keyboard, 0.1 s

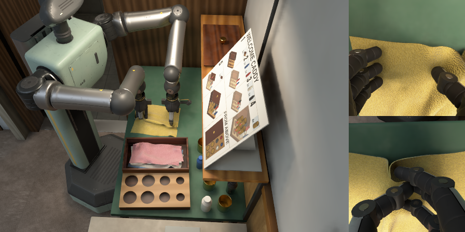R -175 1245 987, 0 100 1, -1 -1 100, 0, tips 0 0 140, 23 -6 143, 0 9 148, -23 -8 142. L -13 1243 984, 0 100 2, -10 2 -99, 65, tips 0 42 145, 23 -41 147, 0 -40 147, -23 -41 147. Base. Camera 2065, 0 78 62, 100 0 0

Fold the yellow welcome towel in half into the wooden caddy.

L> f1
